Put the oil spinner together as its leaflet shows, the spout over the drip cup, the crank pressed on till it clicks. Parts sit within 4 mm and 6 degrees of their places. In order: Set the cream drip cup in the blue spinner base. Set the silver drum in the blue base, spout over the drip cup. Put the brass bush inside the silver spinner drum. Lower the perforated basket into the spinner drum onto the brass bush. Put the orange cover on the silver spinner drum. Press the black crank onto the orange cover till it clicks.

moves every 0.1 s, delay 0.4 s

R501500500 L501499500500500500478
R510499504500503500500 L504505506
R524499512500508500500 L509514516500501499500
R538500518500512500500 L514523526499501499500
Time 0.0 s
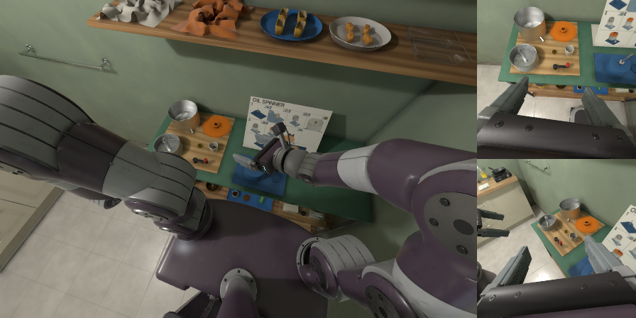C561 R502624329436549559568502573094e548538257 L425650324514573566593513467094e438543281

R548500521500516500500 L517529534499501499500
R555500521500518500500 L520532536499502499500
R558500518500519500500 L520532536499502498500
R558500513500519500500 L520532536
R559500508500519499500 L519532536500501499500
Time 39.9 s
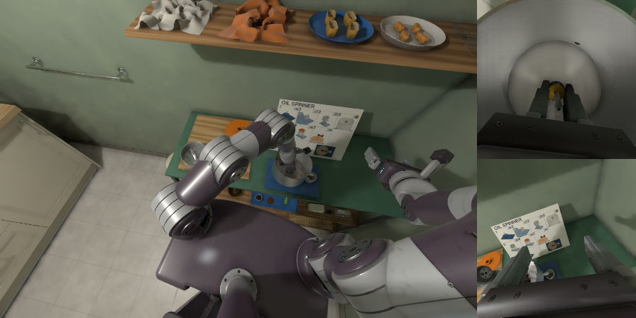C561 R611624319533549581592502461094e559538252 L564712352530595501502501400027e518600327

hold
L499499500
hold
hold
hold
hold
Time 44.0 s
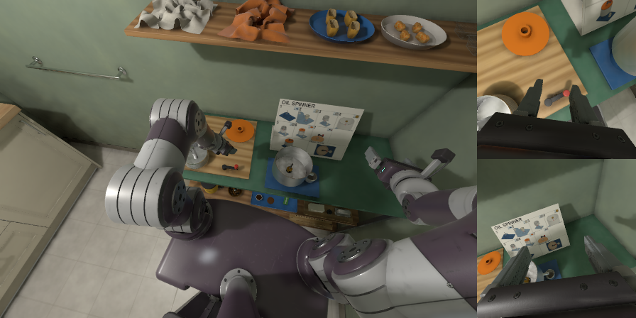C561 R611623319533549581592502461094e559538252 L482686369533584543573506432048e460577314

L445511510503484497500
L446514509503484497500
L450517509503485497500
L464519506503488498500
L479517503502491499500
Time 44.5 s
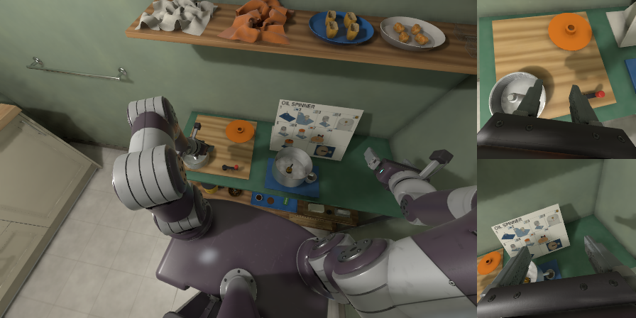C561 R611624319533549581592502461094e559538252 L452691375526578557589503455048e444583319

L490510501501494500500
hold
hold
hold
hold
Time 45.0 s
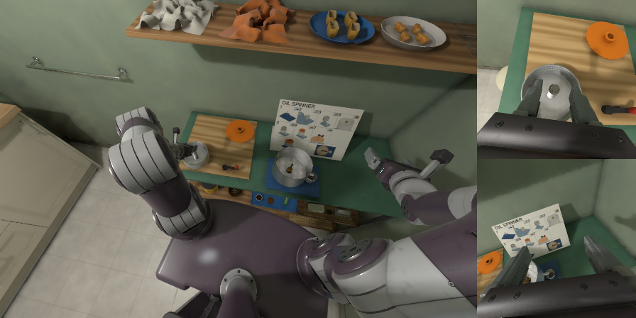C561 R611623319533549581592502461094e560538252 L433700379517575564597499475048e435593320

hold
hold
L501500500
hold
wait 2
L504511506
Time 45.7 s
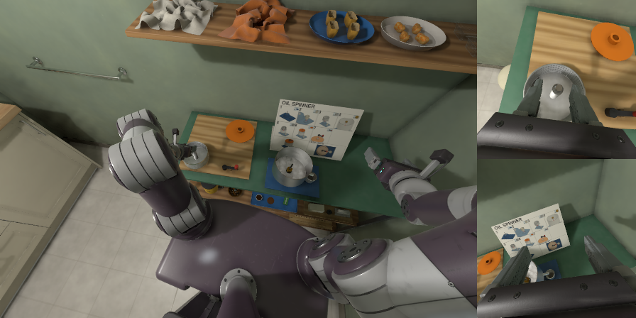C561 R611624319533549581592502461094e559538252 L433700379516575565597500476048e435593320

L507523512501501500500
L506530513
L505532511
L503527505
L501520500
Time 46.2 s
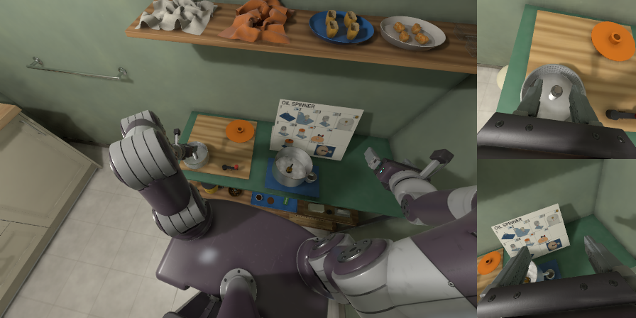C561 R611623319533549581592502461094e559538252 L434706382516574565597500475048e436599323

L501511498
hold
hold
hold
L500499500500500500460
